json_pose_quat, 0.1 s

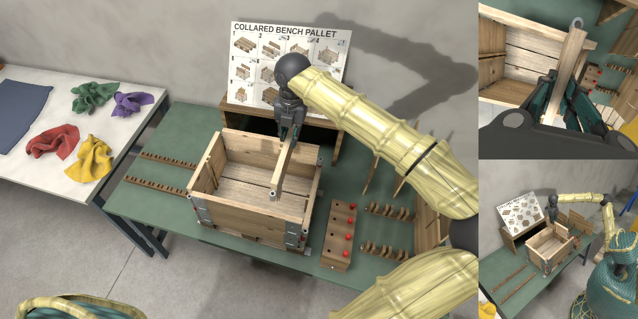R 657 -328 401, 0 1 -100, -33 -94 -1, 18. Base. Camera 87 -256 1062, 60 9 -79, 1 -99 -11
{"arm": {"position": [0.657, -0.328, 0.401], "rotation": [0.003, -0.986, 0.166, 0.000], "gripper": 0.018}, "base": [0.000, 0.000, 0.000]}

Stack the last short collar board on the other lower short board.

{"arm": {"position": [0.636, -0.378, 0.403], "rotation": [0.000, -0.986, 0.167, 0.003], "gripper": 0.000}}
